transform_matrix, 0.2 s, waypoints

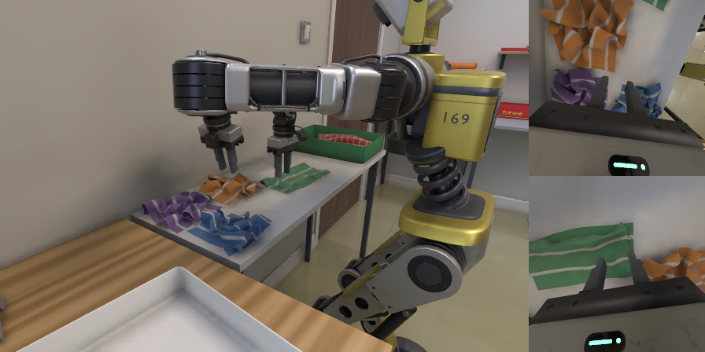R 401 -20 54, -1 0 -100, 1 100 0, 39. L 433 201 123, 1 -24 -97, -100 -3 0, 31. Base. Camera -150 805 413, 57 -75 -35, -79 -61 1
right matrix: -1.000 0.008 -0.007 0.401 0.008 1.000 -0.001 -0.020 0.007 -0.001 -1.000 0.054; gripper: 0.039
left matrix: 0.028 -1.000 0.007 0.433 -0.970 -0.029 -0.240 0.201 0.240 0.001 -0.971 0.123; gripper: 0.031
base: 0.000 0.000 0.000

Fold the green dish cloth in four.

right matrix: -1.000 0.007 -0.008 0.399 0.007 1.000 -0.002 -0.066 0.008 -0.002 -1.000 0.057; gripper: 0.041
left matrix: 0.028 -1.000 0.007 0.433 -0.971 -0.029 -0.239 0.200 0.239 0.000 -0.971 0.124
